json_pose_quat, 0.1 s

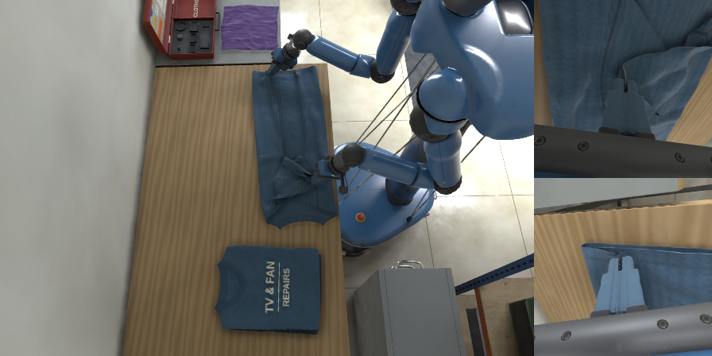R 502 -318 31, 55 0 -84, -84 -4 -55, 2. L 347 183 52, 47 0 -88, 88 7 47, 2. Base. Camera 483 788 1499, 3 -39 -92, -100 1 -3
{"right": {"position": [0.502, -0.318, 0.031], "rotation": [0.198, -0.691, 0.664, -0.206], "gripper": 0.002}, "left": {"position": [0.347, 0.183, 0.052], "rotation": [0.178, 0.660, 0.710, 0.167], "gripper": 0.002}, "base": [0.000, 0.000, 0.000]}

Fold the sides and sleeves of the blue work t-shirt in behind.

{"right": {"position": [0.499, -0.318, 0.030], "rotation": [0.202, -0.690, 0.663, -0.210], "gripper": 0.005}, "left": {"position": [0.342, 0.183, 0.051], "rotation": [0.178, 0.664, 0.707, 0.166], "gripper": 0.000}}
